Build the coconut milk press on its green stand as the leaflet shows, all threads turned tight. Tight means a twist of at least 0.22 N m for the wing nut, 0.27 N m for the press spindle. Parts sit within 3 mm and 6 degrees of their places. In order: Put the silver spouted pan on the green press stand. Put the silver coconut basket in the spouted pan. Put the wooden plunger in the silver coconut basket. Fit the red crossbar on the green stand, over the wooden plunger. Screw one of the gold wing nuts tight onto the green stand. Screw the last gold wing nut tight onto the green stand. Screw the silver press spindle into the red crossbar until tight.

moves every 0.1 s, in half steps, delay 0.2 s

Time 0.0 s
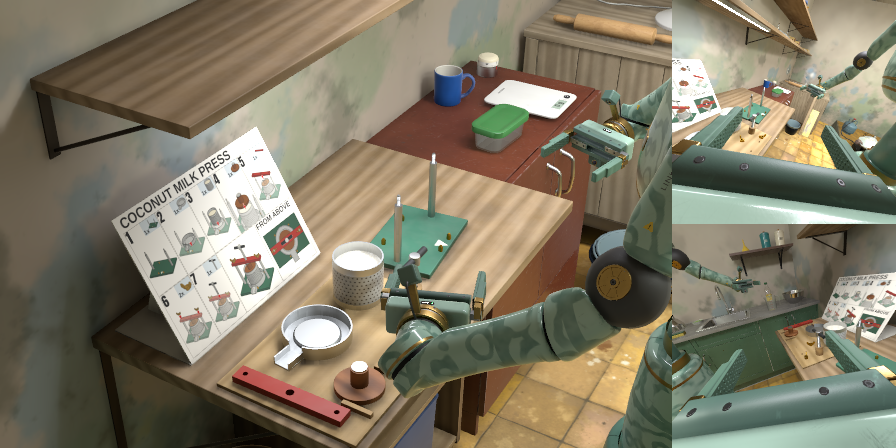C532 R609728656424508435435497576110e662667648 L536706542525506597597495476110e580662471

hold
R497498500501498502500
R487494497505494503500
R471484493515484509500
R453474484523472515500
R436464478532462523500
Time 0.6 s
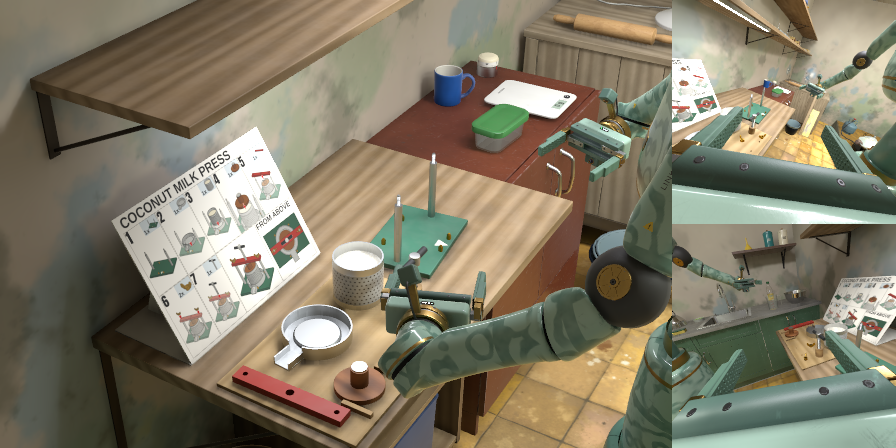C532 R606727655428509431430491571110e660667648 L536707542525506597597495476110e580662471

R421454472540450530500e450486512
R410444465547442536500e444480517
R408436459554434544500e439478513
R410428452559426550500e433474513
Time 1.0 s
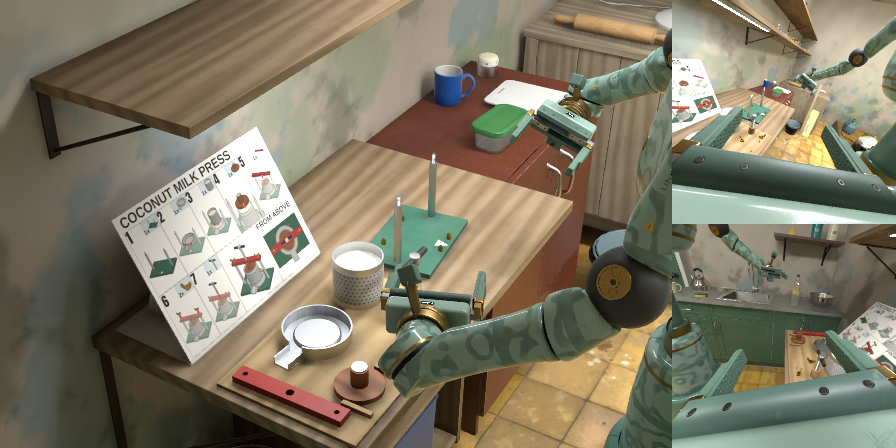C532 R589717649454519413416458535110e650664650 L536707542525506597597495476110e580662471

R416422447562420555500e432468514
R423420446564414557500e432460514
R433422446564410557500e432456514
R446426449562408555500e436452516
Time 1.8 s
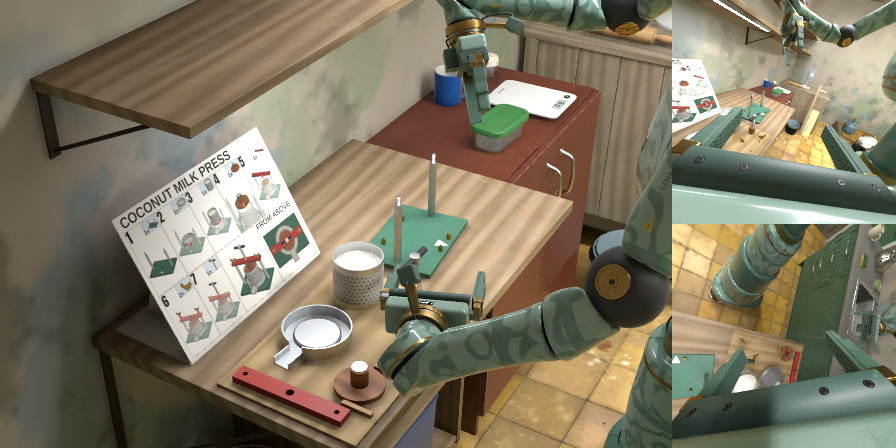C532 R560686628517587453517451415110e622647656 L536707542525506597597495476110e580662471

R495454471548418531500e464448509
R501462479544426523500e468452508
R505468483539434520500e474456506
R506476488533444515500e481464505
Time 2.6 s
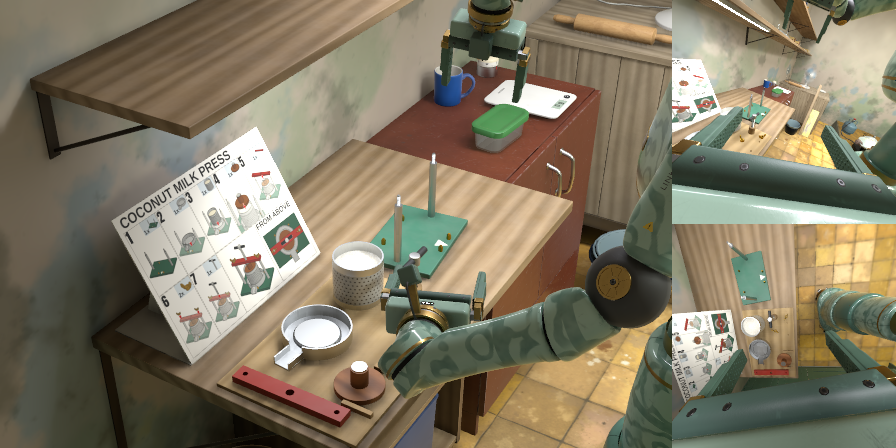C532 R559671620497598521593510465110e610629659 L536707542525506597597495476110e580662471

R503500500503498500500
R503500500500500500500
hold
hold
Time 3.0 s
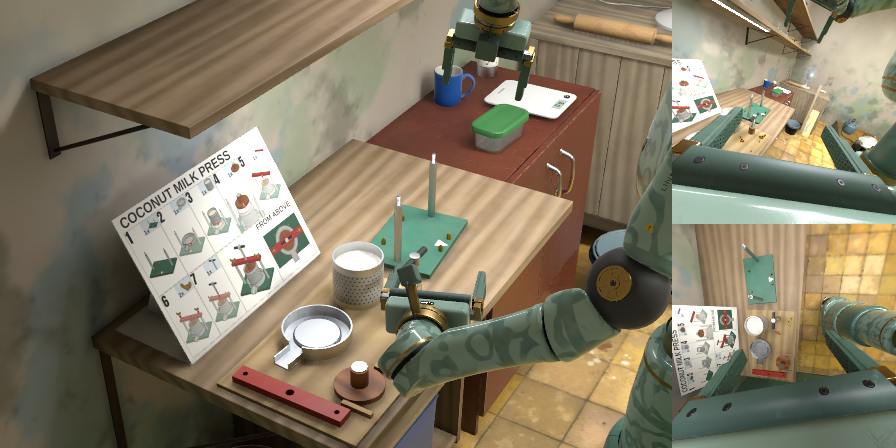C532 R559671620496597524594512469110e610628659 L536707542525506597597495476110e580662471

R500500500 B501501501
B504503504
B507506509
B511509514
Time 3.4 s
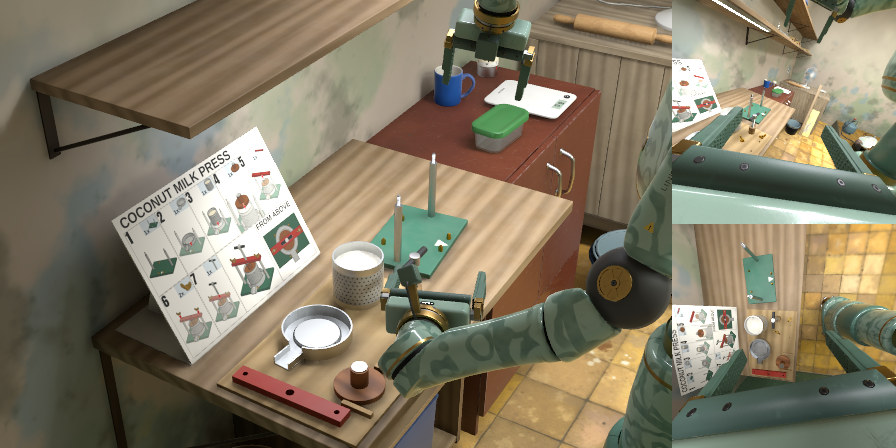C532 R558671619496597524595512470110e609628659 L536706541524506597597495476110e580662471

B515512518
B519515522
B521517525
B523519528
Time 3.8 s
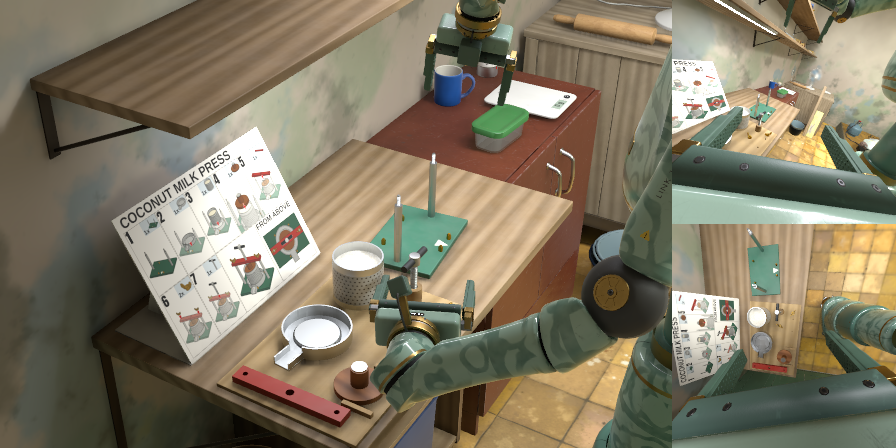C532 R547671612494597523596512475110e595628654 L528706533519506598598495481110e576662465

B525521531
B527522532
B528523533
B528524534
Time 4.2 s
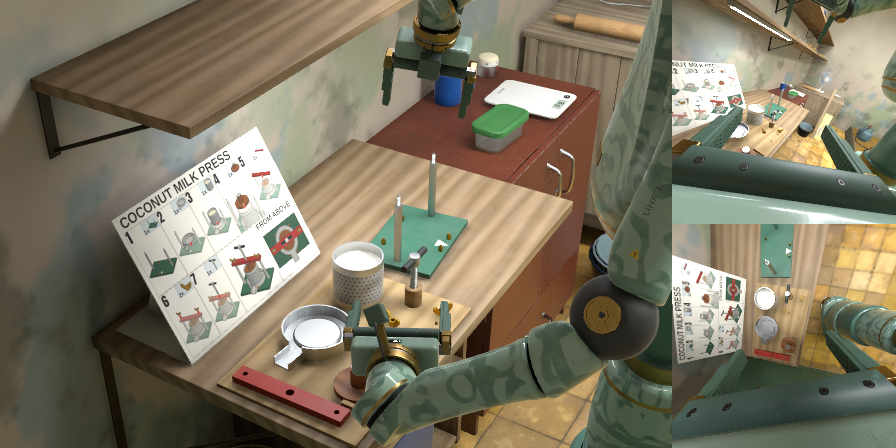C532 R529671599492597523598512483110e573628645 L517706518510506599599495490110e571662455

B527523534
B526522532
B525521530
B523519528
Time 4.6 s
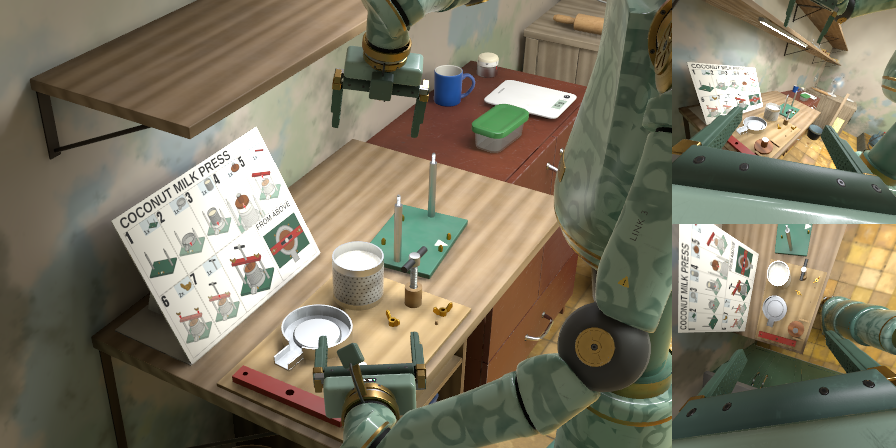C532 R509671582490597522599511493110e549628633 L506707501500506600600495500110e567662443

B521517525
B518515521
B515512517
B511509514
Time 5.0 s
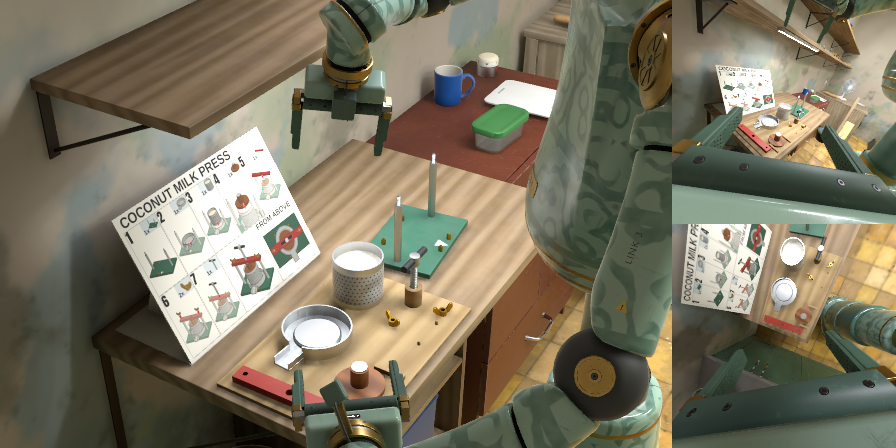C532 R496671568489597521599511501110e532628621 L499707487492506599600495508110e564662434

B507506509
hold
hold
hold
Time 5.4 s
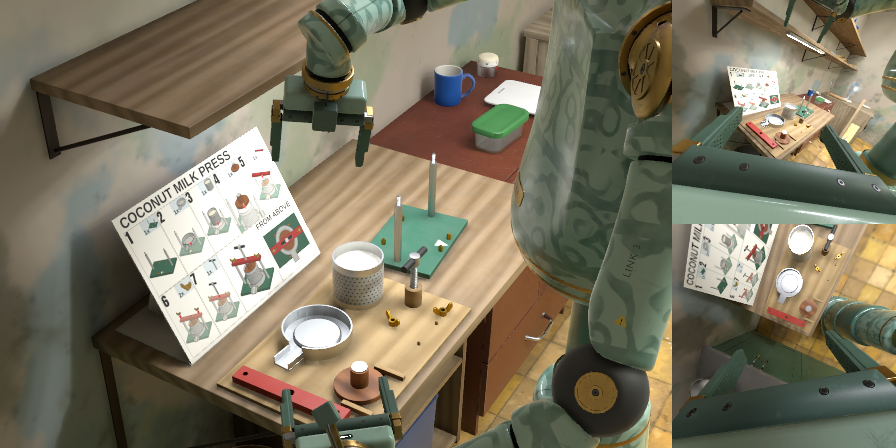C532 R491671562488597521599511504110e526628617 L497707481489506599599495511110e563662431

hold
hold
hold
hold
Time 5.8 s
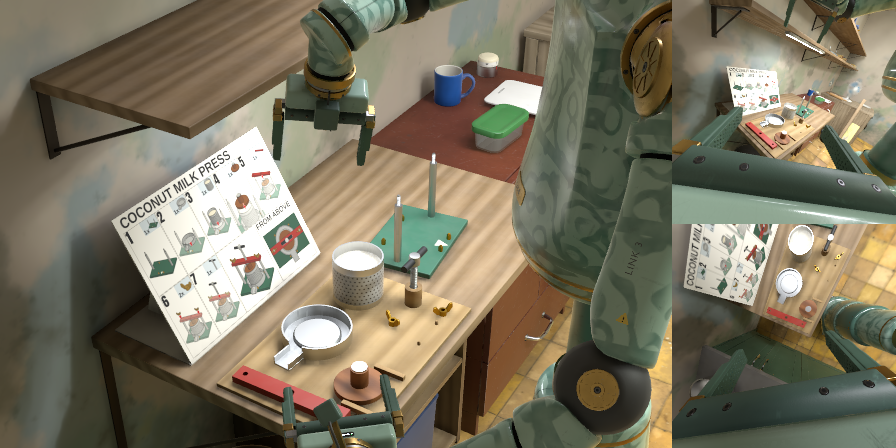C532 R492671563488597521599512504110e526628617 L497706482489506599599495511110e563662431

R503502501e497494503
R503506501e495490504
R501508502e494488506 Le506508494
R500512500e493492504 L500498500e509512490
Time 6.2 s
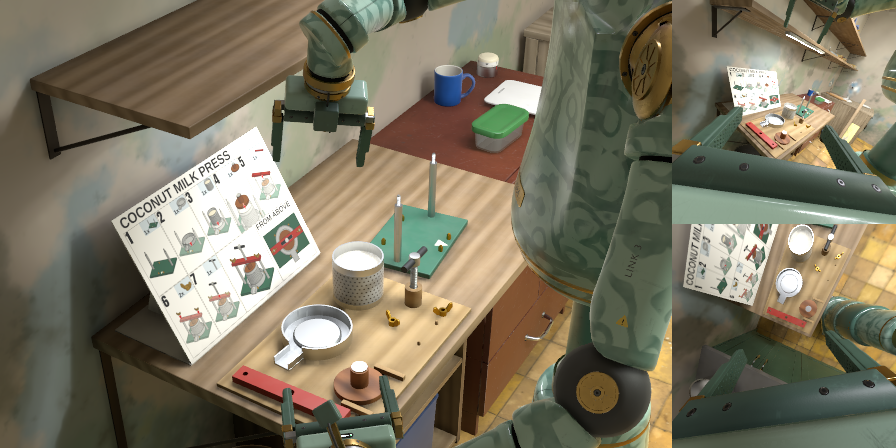C532 R492671563488597521599512504110e525627618 L497707482489506599599495511110e564663430

R499516498e493498504 Le511516490
R502520499e495502504 L500496500e511518490
R503522501e495504504 Le511520488
R501526502e495510504 Le513522487
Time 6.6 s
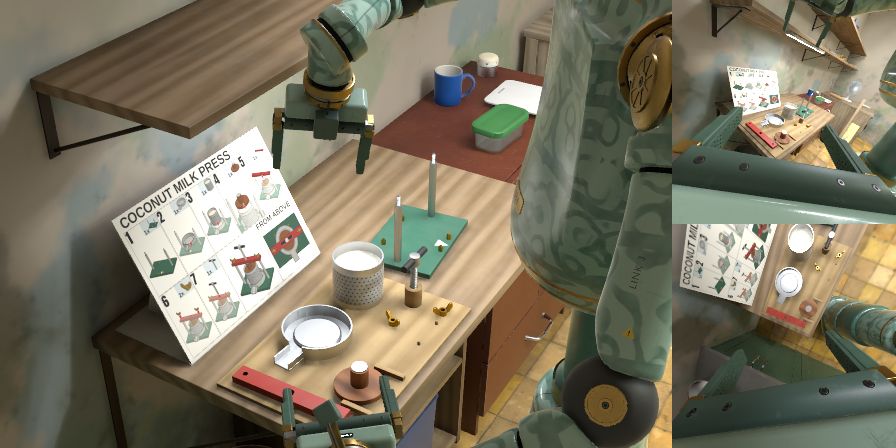C532 R492675563488597521599512504110e524626619 L497706482489506599599495511110e566666428

R500528500e496514501 Le514524485
R500530500e496516501 Le514526485
R502534499e496518501 Le514528485
R502536499e496522501 Le512530485
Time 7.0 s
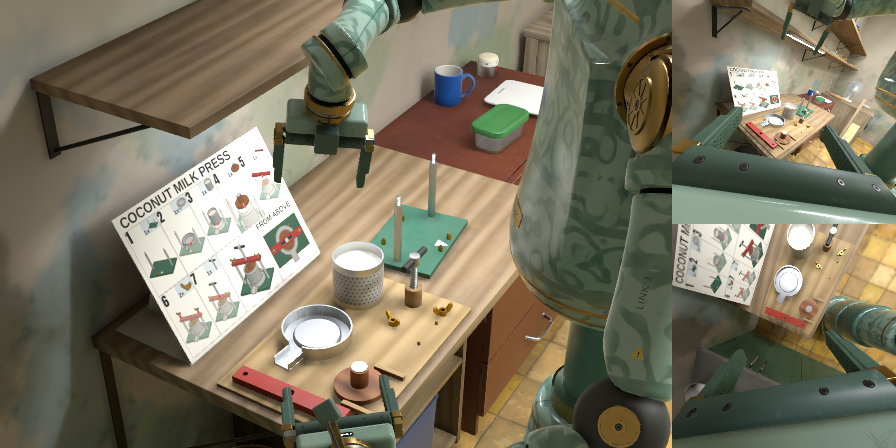C532 R492682563488597521599512504110e523629619 L497706482489507599599495511110e569671425

R501538502e496526501 Le512532485
R501540502e496528501 Le512532485
R500542500e496528501 Le510532486
R500542500e496530499 Le508532487
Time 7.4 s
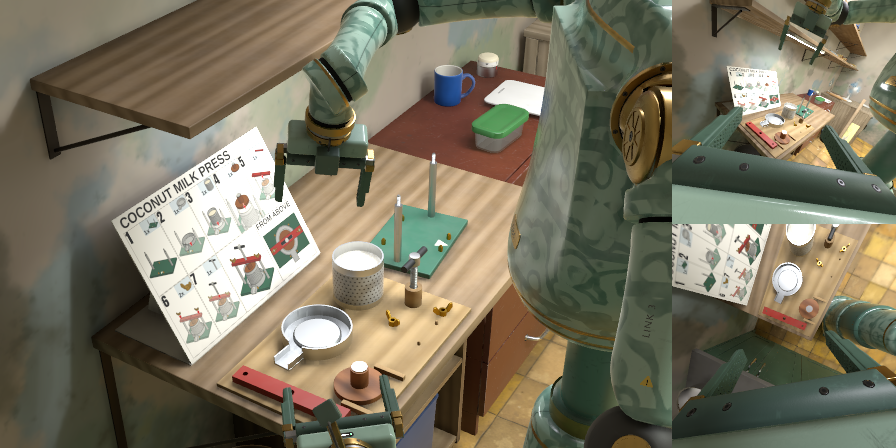C532 R492690563488597521599512504110e522635619 L497706482489507599599495511110e571678422

R502544499e498532501 L500498500e508532485
R502544499e498532501 Le506532485
R500544500e497532499 Le506532487
R501544502e497534499 Le504532488
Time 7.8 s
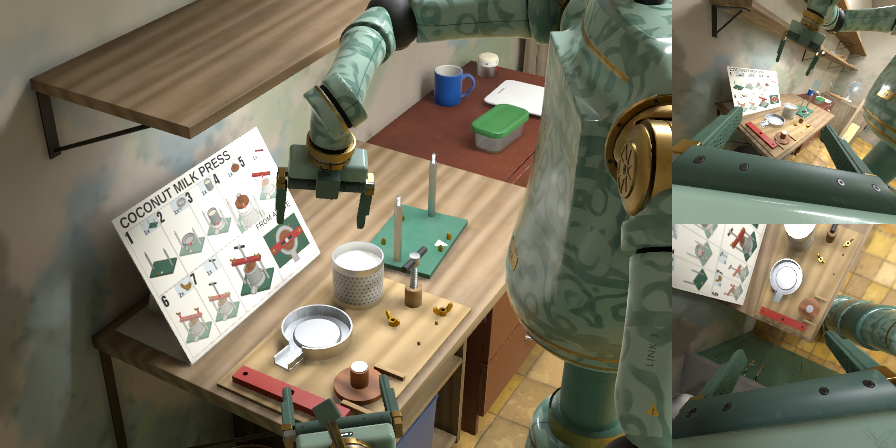C532 R492700563488597521599512504110e522641620 L497706482489507599599495511110e573685419

R502542499e498532501 Le504532488
R502542499e496532499 Le502532489
R500540500e496532499 Le502532489
R501540502e496532501 Le501532489
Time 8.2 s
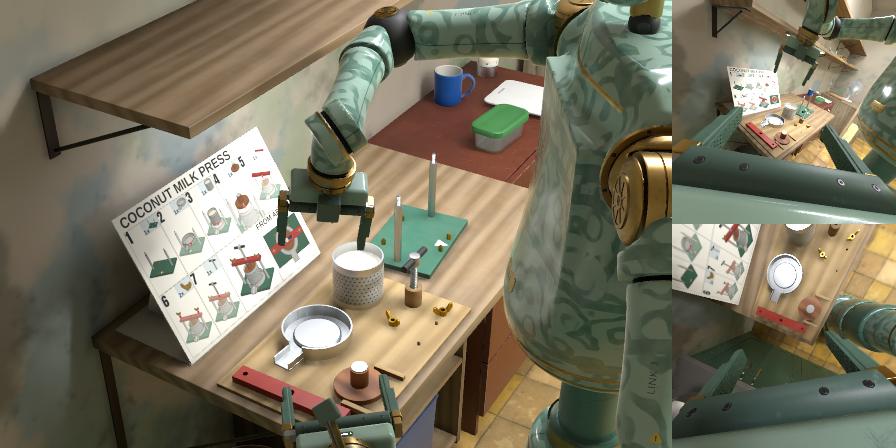C532 R492710563488597521599512504110e521649619 L497706482489507599599495511110e574692416

R503540501e496532501 Le501530489
R502540499e496530499 Le501530489
R500538500e496530499 Le499530490
R500536500e496528499 L501500502e499530490
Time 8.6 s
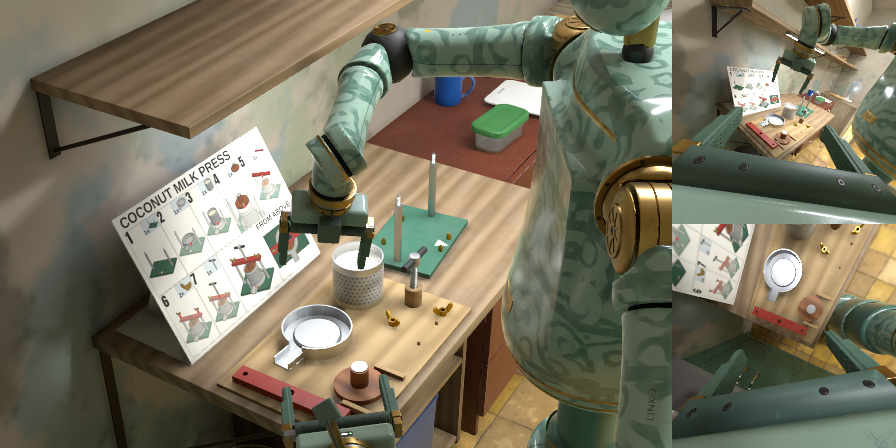C532 R492719563488597521599512504110e520655620 L497706482489507599599495511110e574699414

R500532500e496526499 Le497530491
R500528500e496524499 Le497530492
R501526502e496520499 Le497526492
R501524502e496516499 Le498520494
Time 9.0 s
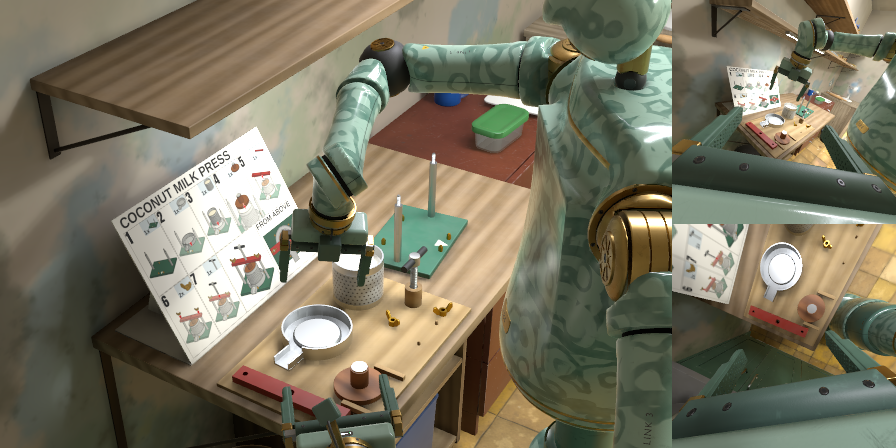C532 R492726563488597521599512504110e519661620 L497706482489507599599495511110e574705411

R502520499e497514499 L500500500e499516496
R502516499e497510499 Le499512496
R503514501e497508499
R501512502e498504501
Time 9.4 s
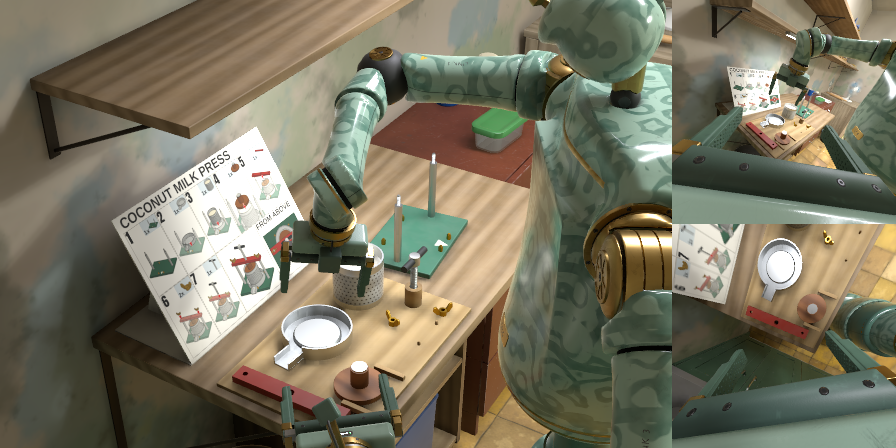C532 R492731563488597521599512504110e519664620 L497706482489507599599495511110e573709410

R500508500e497500499
Re499498498
hold
hold
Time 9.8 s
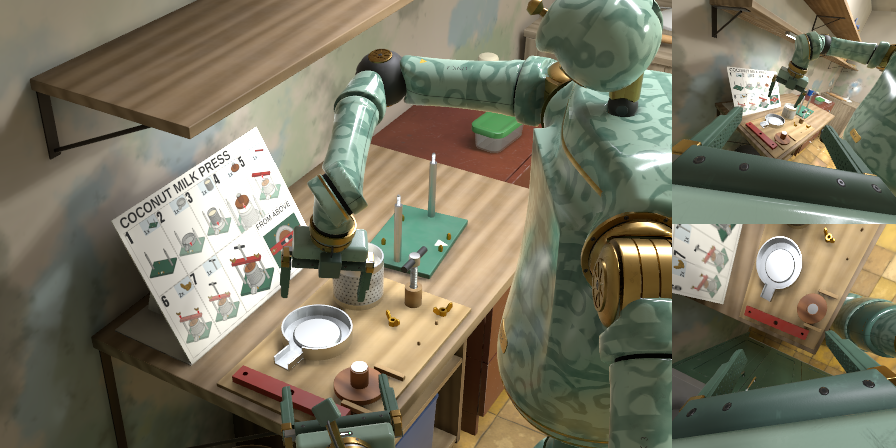C532 R492732563488597521599512504110e518664619 L497706482490506599599495511110e573710410

hold
hold
R489522525501506497487
R479546549505510496470
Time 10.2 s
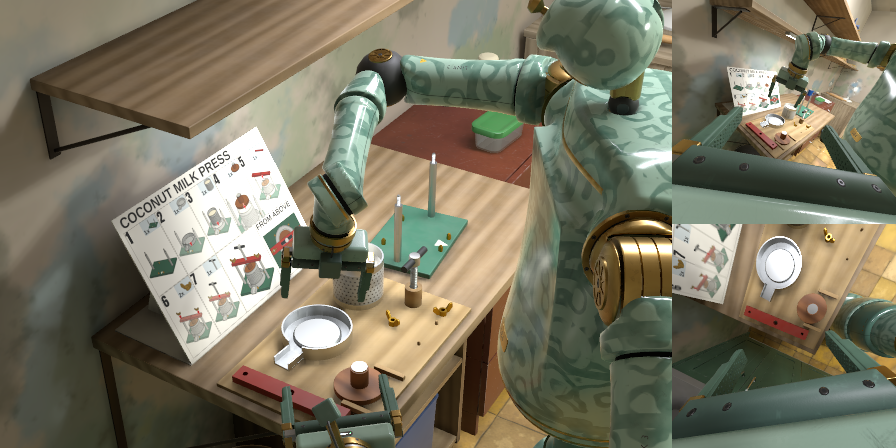C532 R492732563488597521599512504110e518664619 L497706482490506599599495511110e573710410

R471562565504514494500
R469568570504516494484
R467570572506516494500
R467570572506516494483
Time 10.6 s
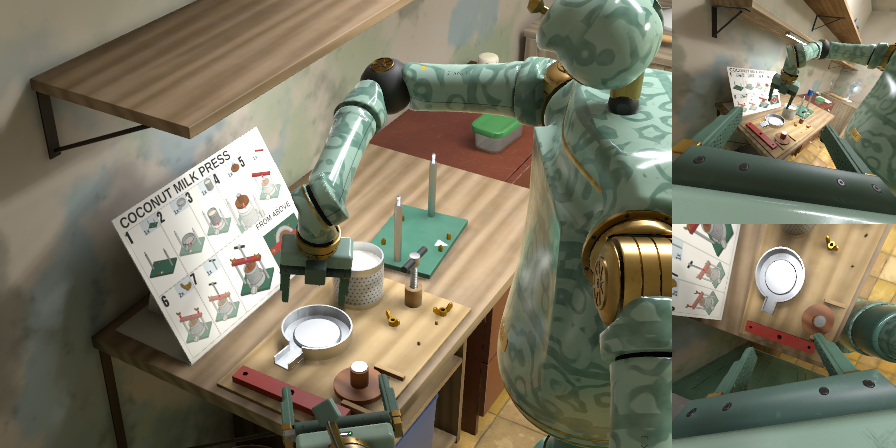C532 R486745576494597525600507494064e521672624 L497706482489507599599495511110e573710410

R465570573505516496500
R465570573505516496483
R465570573507516496500
R467568570507514496488
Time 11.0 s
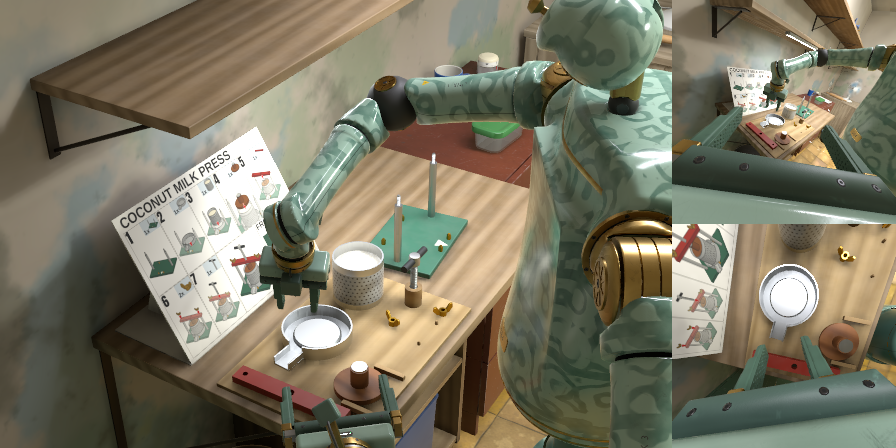C532 R479760592503596529598503482030e523681625 L497706482489507599599495511110e573710410

R470560563505514496500
R475550551503512497500
R486528528
R496508508
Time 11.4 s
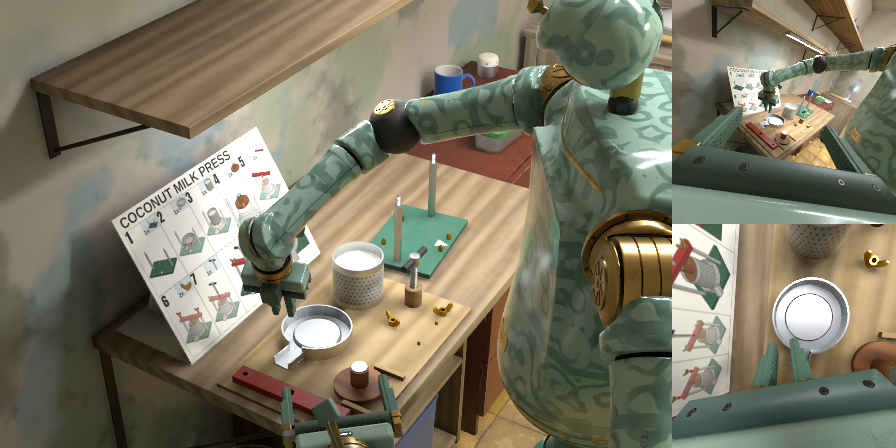C532 R473774606510594533596499472018e524689619 L497706482489507599599495511110e573710410

L502500499
R500498500
hold
hold
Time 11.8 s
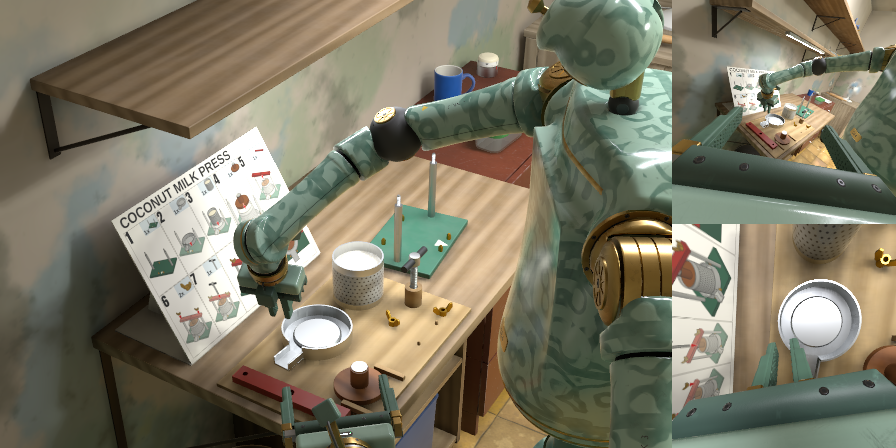C532 R472775607510594533596500472018e524690618 L497707482490506599599495511110e573710410

R500518513
R502536525
R503544527
R502540525
R504538518
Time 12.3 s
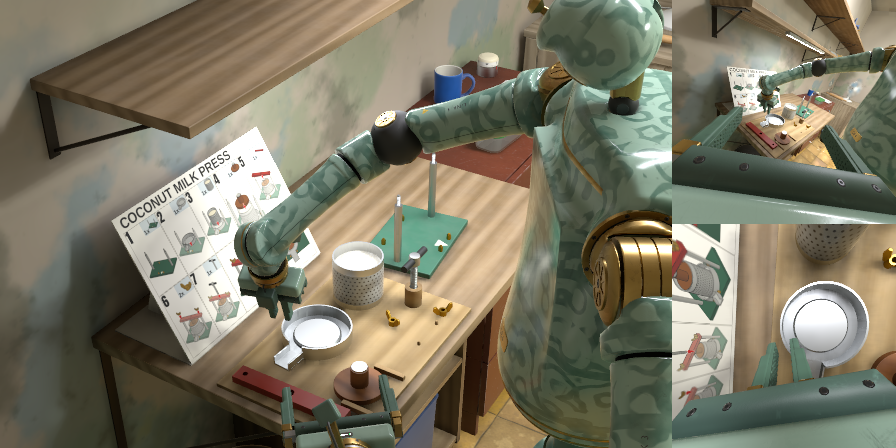C532 R473780610510594533596500472018e525693617 L497707482490506599599495511110e573710410

R503532509501500502482
R501518504
hold
hold
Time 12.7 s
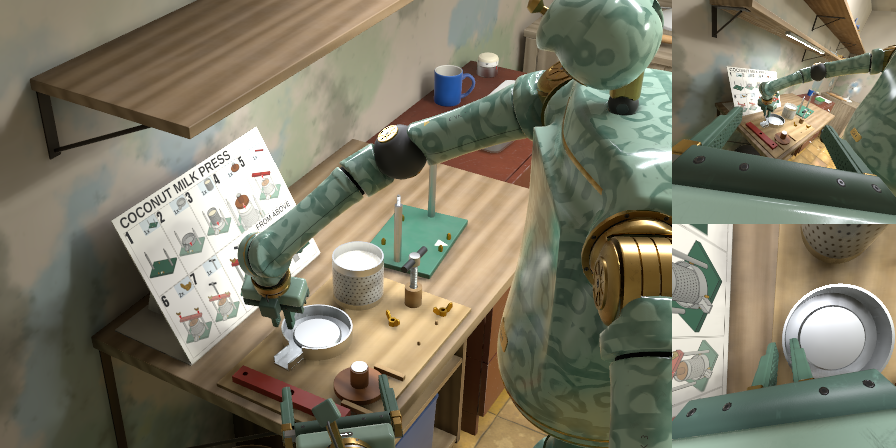C532 R473788614510594533596500472004e526697614 L497707482490506599599495511110e573710410

hold
R501500502500500500500
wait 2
R502472499
R503444501500498500500
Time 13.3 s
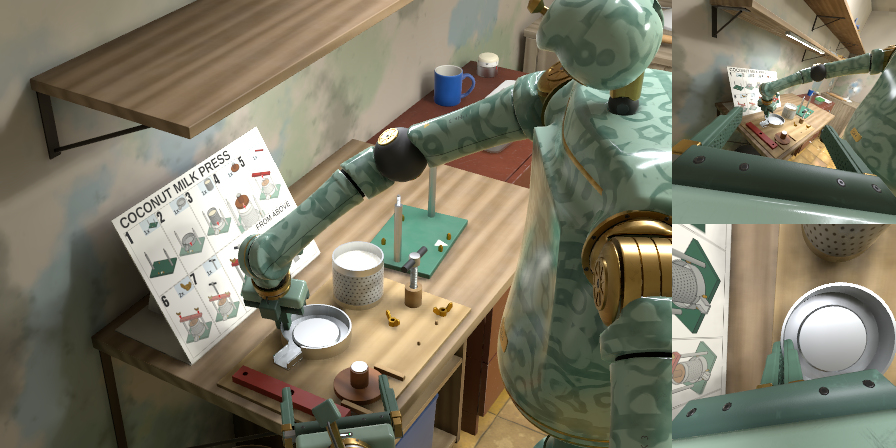C532 R473788614510594533596500472004e526697614 L497707482490506599599495511110e573710410

R503416503499492498500e501446559
R509400503499484498500e503436565
R516396505499474498500e513436570
R526404508499468498500e523442568
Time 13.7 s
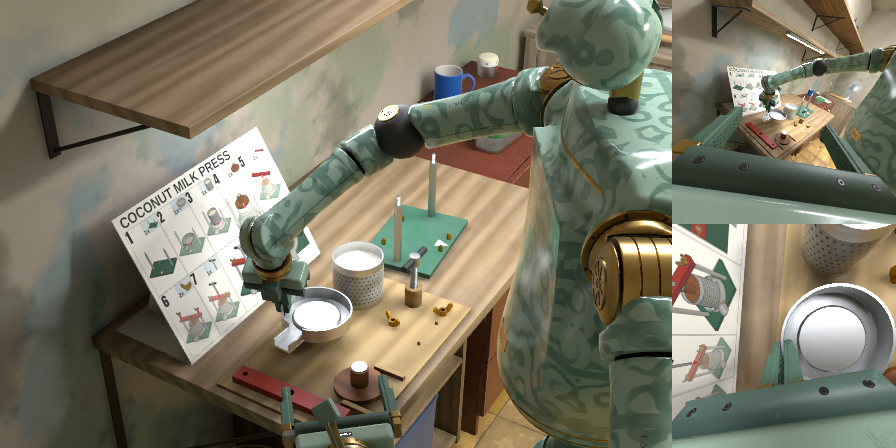C532 R474772614507594534598500478004e527687626 L497707482490506599599495511110e573710410

R543424515499466498500e534454569
R557444519499464498500e545464569
R571462523501464497500e555474568
R579472526502464499500e565480567
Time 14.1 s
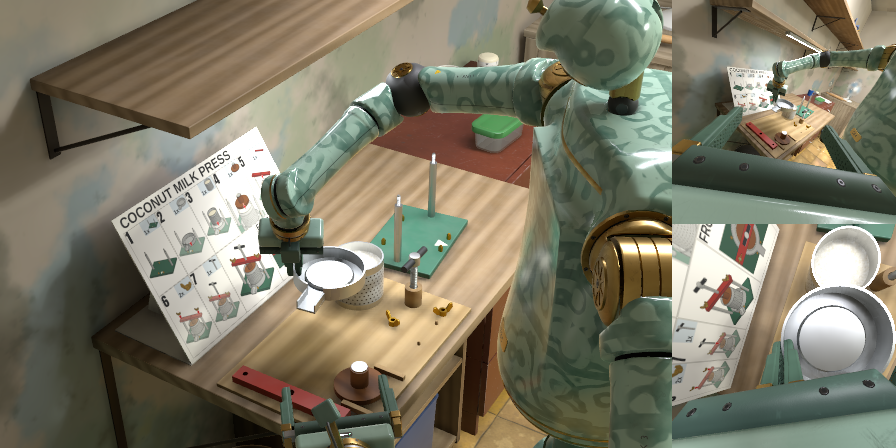C532 R482756617498594534600501504004e534677642 L497707482490506599599495511110e573710410

R585482528499464498500e572484564
R594490529499464498500e582488561
R597492531499464498500e589486557
R597494531499464498500
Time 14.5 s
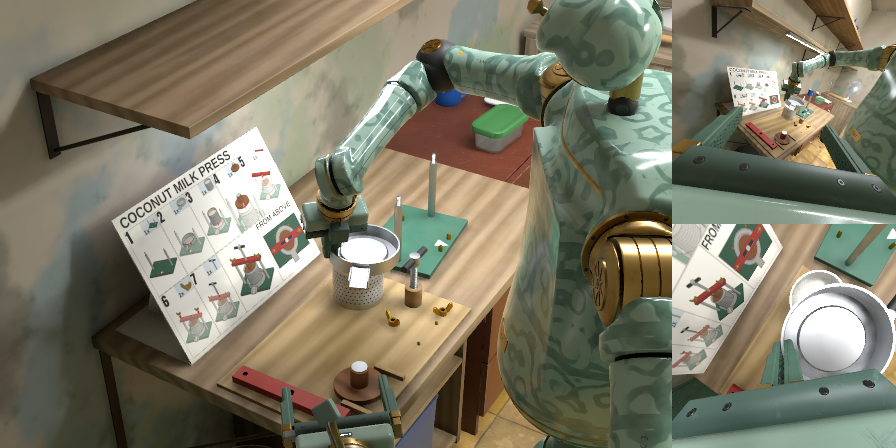C532 R500752623489594533595501531004e550673656 L497707482490506599599495511110e573710410

R594496529501464497500
R593498532501464497500
R586502536501464497500
R581504540499466498500
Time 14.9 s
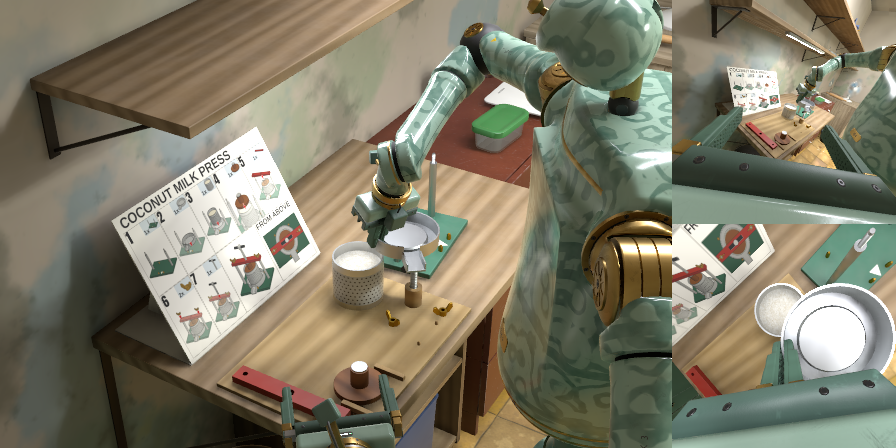C532 R520751630480594528583501556004e572670666 L497707482490506599599495511110e573710410

R575510547499466498500
R567514554501466497500
R557520563502464499500
R547526571502464499500
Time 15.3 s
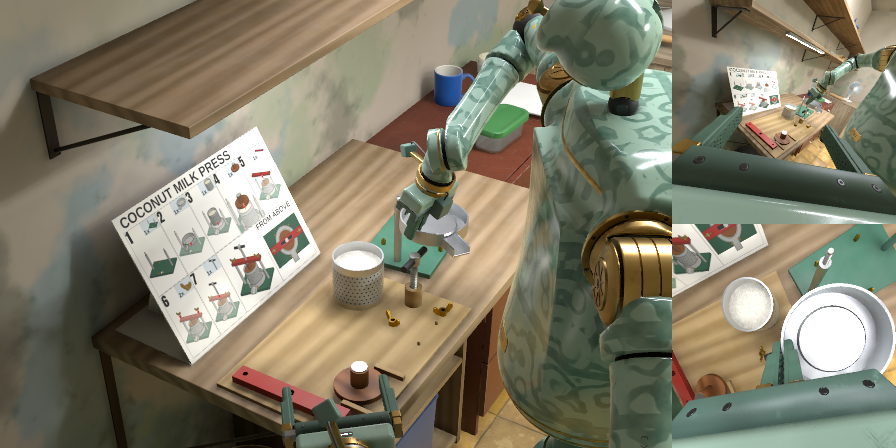C532 R537754640474594522565500576004e596663668 L497706482490506599599495511110e573710410

R536534576502464499500
R527538580502466499500
R514538578502466499500e508496497
R500538574502464499500
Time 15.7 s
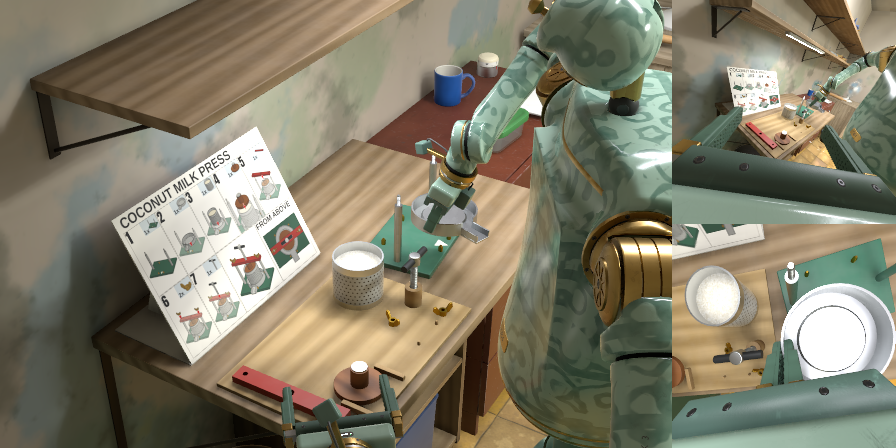C532 R545761656469594514542501591004e607656667 L497706482490506599599495511110e573710410

R473538564502464499500
R455540553502468499500
R457540536504476499500
R473536520504486499500
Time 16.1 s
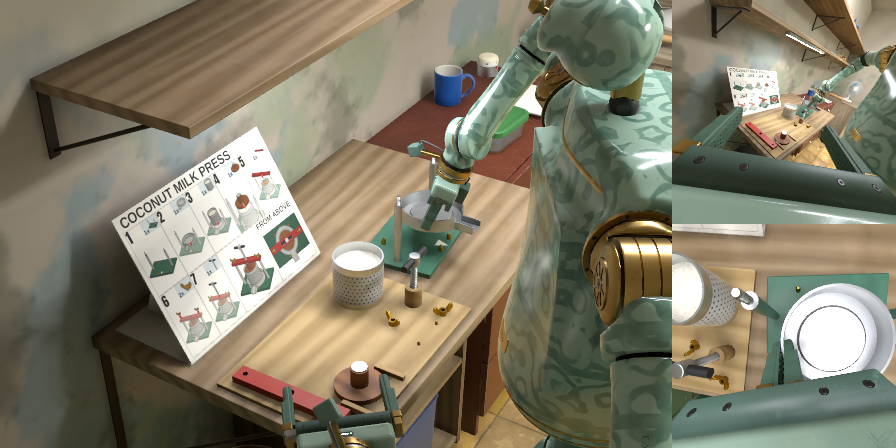C532 R540771670467594505517501598004e600659668 L497706482489507599599495511110e573710410

R488520508
hold
hold
hold
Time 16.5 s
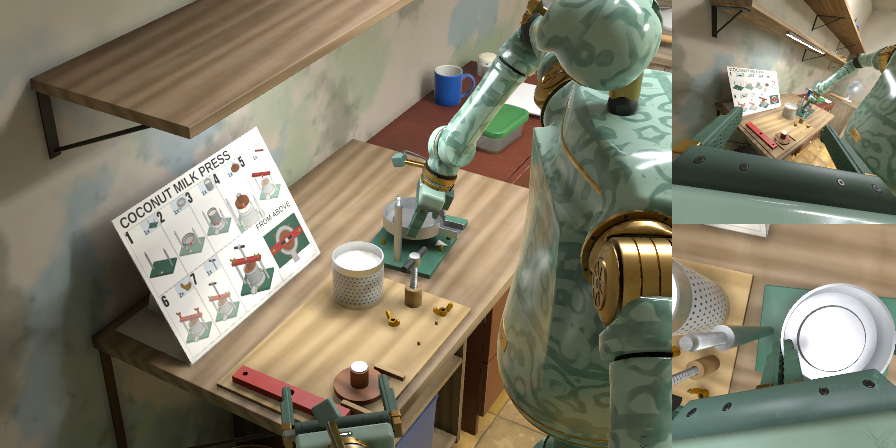C532 R537776673467594504511500599004e594664669 L497707482490507599599495511110e573710410

R504512501504498499500
R507524502508498497500
R504528501
R502526499
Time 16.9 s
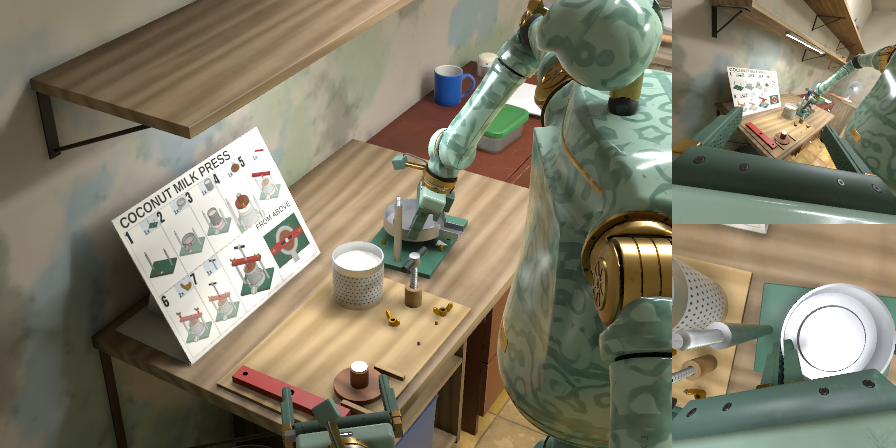C532 R538779673468594505510498599004e593665669 L497707482490507599599495511110e573710410

R503524501
R501520502
R498512501
hold
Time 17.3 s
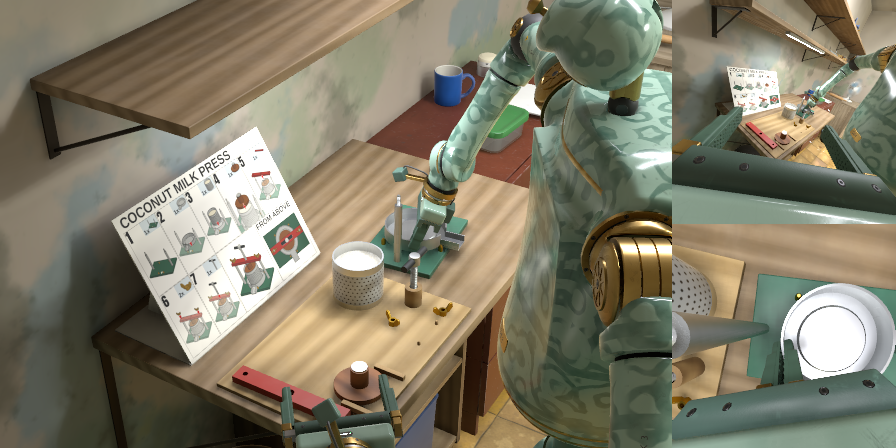C532 R538785673468594506510497599004e589669668 L497707482490507599599495511110e573710410

hold
hold
R501500502500500500511
hold
hold
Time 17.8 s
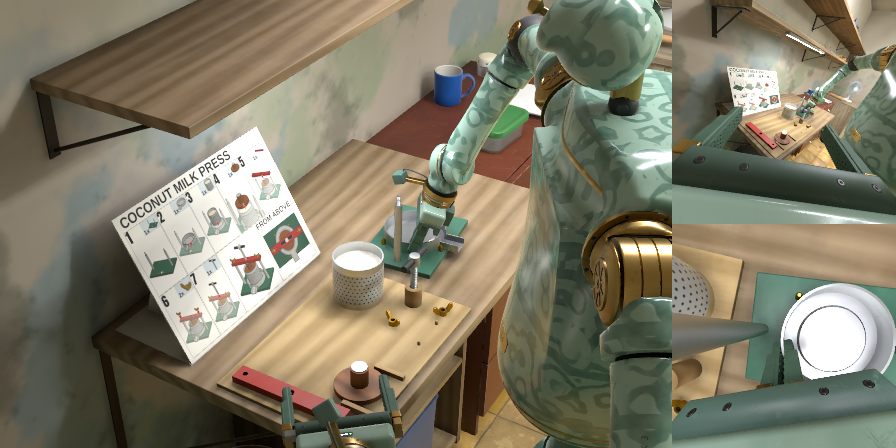C532 R538785673468594506510497599004e589669668 L497707482490507599599495511110e573710410

R500500500
hold
hold
R499474498500502500500
